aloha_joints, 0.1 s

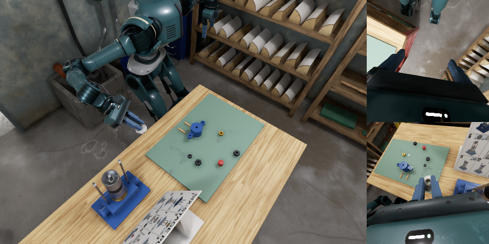R joints 111 131 -86 103 -67 76 -42, 255 -594 248, 72 19 -67, 25 -97 0, 16. L joints 110 36 -78 130 -62 97 -82, 271 98 273, 0 0 -100, 0 100 0, 110. Torso joints 388. Base. Camera 599 -1000 937, -23 56 -79, 91 41 2
[1.917, 0.623, -1.361, 2.277, -1.085, 1.689, -1.428, 1.00, 1.935, 2.284, -1.505, 1.797, -1.164, 1.330, -0.739, 0.14, 0.388, 0.000, 0.000, 0.000]

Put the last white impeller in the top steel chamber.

[1.916, 0.622, -1.362, 2.277, -1.087, 1.688, -1.428, 1.00, 1.888, 2.299, -1.421, 1.730, -1.276, 1.278, -0.579, 0.12, 0.388, 0.000, 0.000, 0.000]
